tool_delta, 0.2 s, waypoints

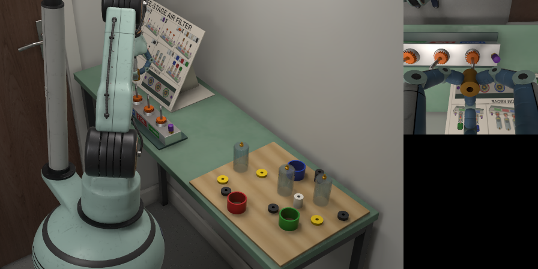R -228 994 1697, 0 100 -1, -8 1 100, 20, tips 0 -19 131, 15 8 132, -15 8 132. Base. Camera 1991, -1 59 81, 100 1 0

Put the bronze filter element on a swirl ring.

R502505500499500500486t500505497i492496495m508495495 B500500500
